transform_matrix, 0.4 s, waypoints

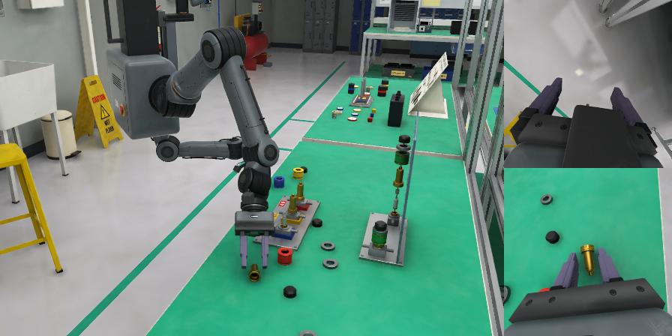R 28 -802 832, -34 -66 -67, -89 46 0, 38. L 462 41 564, 0 0 -100, 0 -100 0, 94. Base. Camera -407 -1630 1468, 42 82 -39, 89 -46 0
right matrix: -0.303 -0.890 -0.340 0.028 -0.597 0.455 -0.660 -0.802 0.743 0.003 -0.669 0.832; gripper: 0.038
left matrix: 1.000 0.000 0.000 0.462 0.000 -1.000 0.000 0.041 0.000 0.000 -1.000 0.564; gripper: 0.094
base: 0.000 0.000 0.000

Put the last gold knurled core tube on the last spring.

right matrix: -0.303 -0.891 -0.340 0.028 -0.597 0.455 -0.661 -0.802 0.743 0.003 -0.669 0.820; gripper: 0.000
